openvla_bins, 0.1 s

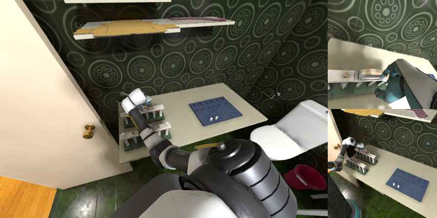R -149 -13 790, -12 67 74, 22 -71 67, 18, tips 15 24 124, 15 70 125, 6 44 72, -10 40 66, -21 39 59. Base. Head -38 46. Camera 764, 0 -69 -72

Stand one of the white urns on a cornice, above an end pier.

146 130 130 127 129 127 49 128 128 128 128 128 128 128 128 129 128 128 128 128 128 128 128 128 128 128 128
